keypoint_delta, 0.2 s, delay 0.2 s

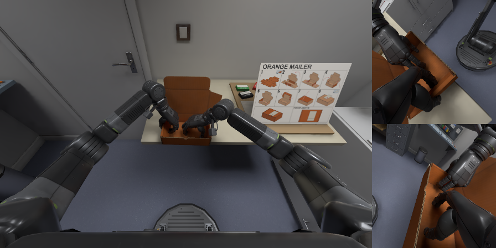R 38 548 390, -1 100 1, -95 -1 30, 63, tips 15 8 124, 23 86 125, 6 87 125, -10 41 65, -22 39 59. L -103 530 413, -35 93 7, -91 -36 18, 26, tips 16 -29 123, 24 -70 125, 6 -69 124, -10 -41 60, -21 -40 54. Base. Camera 1446, 0 77 64, 100 0 0

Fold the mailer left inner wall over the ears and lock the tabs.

R501508499497499500505500496t500500500i500500500m501499500r500500500l500500500 L498511500516505495468488505t502476492i499513497m499511497r500499499l500499499 B500500500
